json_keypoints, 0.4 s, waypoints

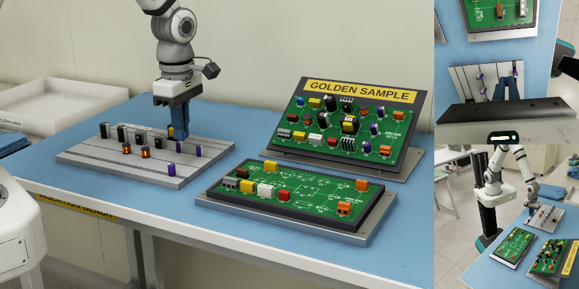R 520 68 106, -1 0 -100, -91 -41 1, 7. Base. Camera -53 -915 553, 51 77 -39, 82 -57 -5
{"arm": {"points": [521.5, 67.5, 226.1, 532.6, 73.5, 106.0, 508.0, 62.5, 106.2]}, "base": [0.0, 0.0, 0.000]}

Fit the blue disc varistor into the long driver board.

{"arm": {"points": [617.2, -29.3, 220.7, 625.2, -25.4, 100.6, 606.9, -33.5, 100.8]}, "base": [-0.3, 0.0, 0.000]}
